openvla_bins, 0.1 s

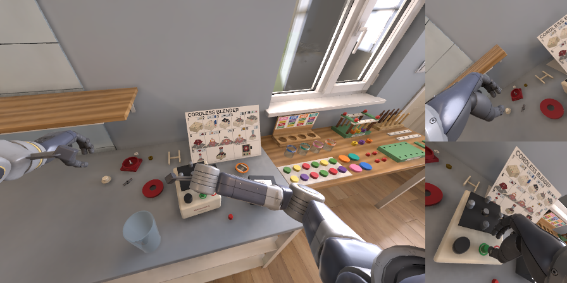R -34 182 611, 0 77 64, 1 -64 77, 26, tips 15 26 124, 24 67 125, 6 67 125, -10 40 66, -21 39 59. L -374 45 445, -7 51 86, 20 85 -49, 26, tips 15 -26 125, 24 -68 126, 6 -67 125, -10 -40 66, -22 -39 60. Base. Head -7 39. Camera 656, 0 -77 -64

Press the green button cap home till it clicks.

128 127 129 128 135 134 69 128 128 128 128 128 128 128 128 128 128 128 128 128 128 128 128 128 128 128 128 128 69 128 128 128 128 128 128 128 128 128 128 128 128 128 128 128 128 128 128 128 128
